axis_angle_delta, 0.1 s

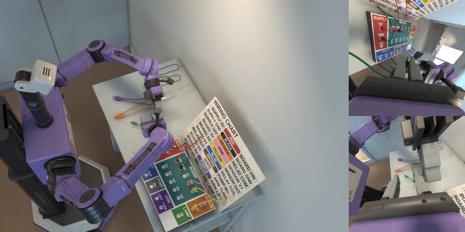R 460 -91 241, -2 84 -55, 100 1 -3, 40. L 515 -92 247, 0 -83 -56, 8 -56 82, 13. Base. Camera 256 -811 1454, 22 49 -84, 95 -32 6

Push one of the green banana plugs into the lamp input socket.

right position: 0.2 -0.7 0.9; rotation: 0.85 -0.47 -0.24 2.1
left position: 0.1 0.4 -0.7; rotation: 0.94 -0.26 -0.21 2.2; gripper: 0.0
base: 0.0 0.0 0.0
